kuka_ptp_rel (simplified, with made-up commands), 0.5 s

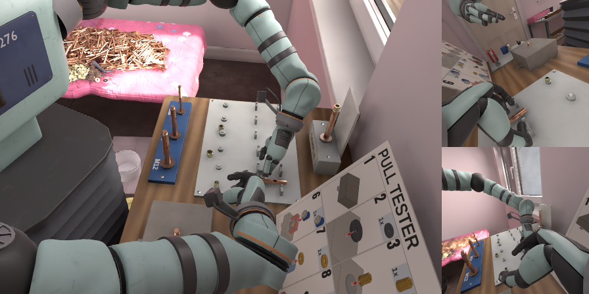R joints 95 23 -105 61 -18 68 122, 437 95 176, -78 27 -57, 33 95 0, 21, tips 13 16 104, 13 62 106, 5 37 62. L joints 66 67 -89 77 -54 63 92, 452 285 32, -32 -10 -94, -32 95 1, 22, tips 14 -15 90, 14 -63 91, 5 -37 62. Torso joints 261. Base. Camera 576 -256 668, -27 64 -72, 90 43 4

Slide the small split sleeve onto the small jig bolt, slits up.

R: PTP_REL {A1 0.02, A2 -0.01, A3 0.00, A4 0.05, A5 0.01, A6 -0.07, A7 0.05}
R: GRIP(21.1)
L: PTP_REL {A1 0.65, A2 -2.91, A3 0.57, A4 -3.75, A5 0.32, A6 -0.26, A7 0.86}
